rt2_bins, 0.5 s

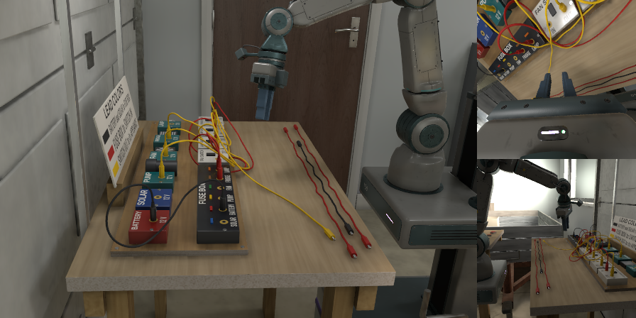R 518 85 941, 14 25 -96, -49 -82 -29, 22. Base. Camera 672 1223 1266, -8 -93 -36, -100 7 3

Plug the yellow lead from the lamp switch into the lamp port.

0 105 197 123 164 180 92 205 128 128 128
